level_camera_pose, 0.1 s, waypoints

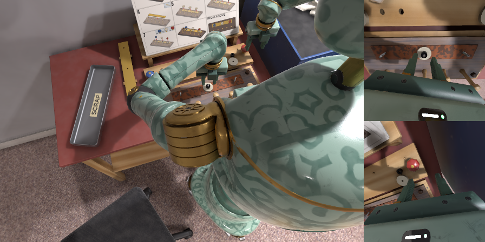R 286 774 659, 0 100 1, 99 0 12, 54. L 88 791 501, 0 100 0, 100 0 5, 34. Base. Camera 865, -2 92 38, 100 3 0
R572693415500600501599500512054 L522698375500600500600500505034 B500500500

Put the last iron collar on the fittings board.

R572693415500600500599500511054 L522703375499600499600501504034
